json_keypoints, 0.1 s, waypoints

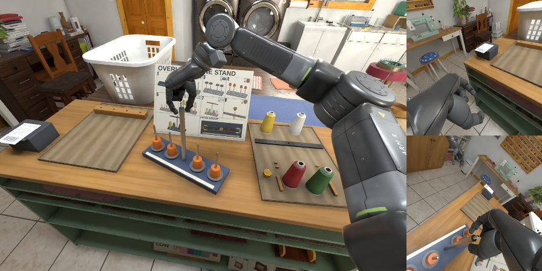R 548 -144 1055, 0 0 -100, 34 94 0, 9, tips 9 29 125, 22 62 126, 7 44 72, -10 41 64, -22 40 58. L 469 391 932, 24 -40 -88, -87 -50 0, 26, tips 15 -19 124, 15 -75 126, 7 -43 74, -10 -41 66, -21 -39 60. Base. Head -22 36. Camera 118 -31 1337, 69 -30 -66, -37 -93 3
{"right": {"points": [548.2, -144.1, 1174.7, 543.0, -157.4, 1054.7, 552.9, -130.2, 1054.7], "thumb": [8.8, 29.2, 124.8], "index": [22.4, 62.2, 125.6], "middle": [6.6, 44.1, 72.4], "ring": [-9.7, 40.8, 64.0], "little": [-21.8, 40.4, 57.6]}, "left": {"points": [440.1, 440.0, 1038.0, 448.7, 380.0, 932.0, 488.3, 402.9, 932.1], "thumb": [15.1, -18.5, 124.2], "index": [14.6, -75.5, 125.5], "middle": [6.7, -43.1, 74.0], "ring": [-10.0, -40.5, 65.8], "little": [-21.2, -38.7, 60.0]}, "base": [0.0, 0.0, 0.000], "head": [-0.381, 0.633]}

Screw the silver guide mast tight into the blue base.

{"right": {"points": [548.2, -144.1, 1175.5, 544.8, -154.3, 1055.5, 552.4, -133.6, 1055.6], "thumb": [1.6, 34.5, 124.7], "index": [27.9, 57.0, 125.5], "middle": [6.6, 44.0, 71.9], "ring": [-9.7, 40.8, 63.8], "little": [-21.6, 40.4, 57.2]}, "left": {"points": [439.4, 439.8, 1038.3, 448.1, 379.5, 932.3, 488.1, 402.9, 932.4], "thumb": [15.3, -19.0, 124.2], "middle": [6.7, -43.5, 73.4], "ring": [-10.1, -40.6, 65.8], "little": [-20.9, -38.6, 60.1]}, "base": [-0.4, -0.1, 0.001]}
